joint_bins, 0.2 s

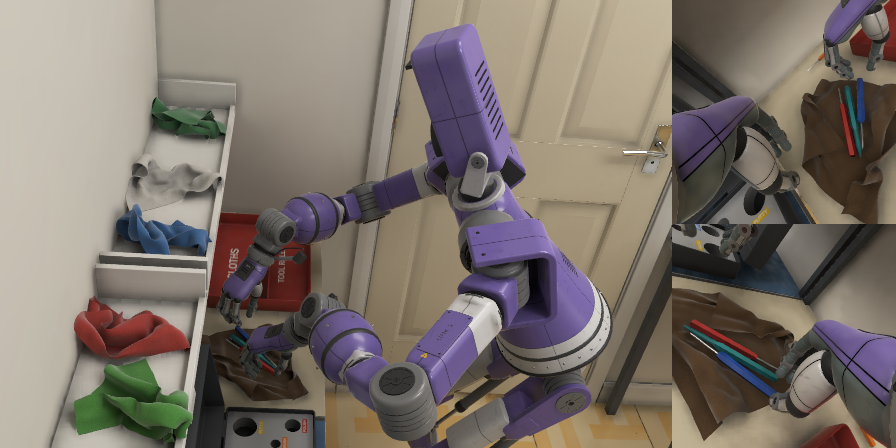R joints 68 29 -46 96 48 -65 -3, 546 -58 53, 0 0 -100, 69 72 0, 21, tips 15 28 124, 21 64 125, 4 65 126, -12 65 121. L joints 104 57 -96 125 37 -61 68, 481 140 103, 0 0 -100, -97 25 0, 27, tips 15 -26 125, 21 -68 126, 4 -68 126, -12 -68 122. Torso joints 376. Base. Camera 472 1266 1305, -7 -80 -59, -100 1 9

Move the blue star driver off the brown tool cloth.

125 126 128 130 119 129 138 55 128 128 128 128 128 128 128 128 128 128 128 128 128 128 128 128 128 128 128 73 128 128 128 128 128 128 128 128 128 128 128 128 128 128 128 128
